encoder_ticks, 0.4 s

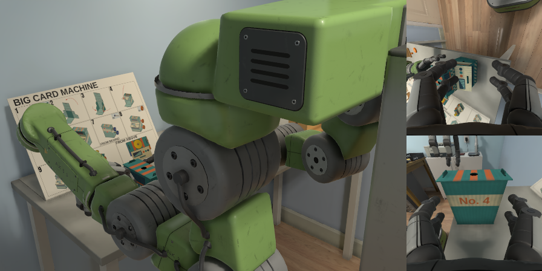R joints 15 25 40 21 118 -131 39, 602 -101 893, -1 95 -30, 100 1 0, 126, tips 18 -71 146, 18 71 146, -18 71 146, -18 -71 147. L joints 4 -10 96 25 91 -143 -26, 517 89 943, -2 -54 -84, 2 84 -54, 64, tips 19 40 147, 18 -40 146, -18 -40 147, -18 40 147. Torso joints 632. Base. Camera -232 519 1426, 67 -64 -37, -70 -72 -3
2222,2334,2501,2287,3394,563,2489,126,18,-71,146,18,71,146,-18,71,146,-18,-71,147,2089,1936,3145,2330,3086,419,1753,64,19,40,147,18,-40,146,-18,-40,147,-18,40,147,632,0,0,2048

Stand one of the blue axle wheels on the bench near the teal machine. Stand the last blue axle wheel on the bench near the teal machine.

2225,2330,2515,2291,3384,555,2500,126,18,-73,146,18,73,146,-18,73,146,-18,-73,147,2089,1936,3145,2330,3086,419,1754,64,19,40,146,18,-40,147,-18,-39,147,-18,40,147,632,0,0,2048
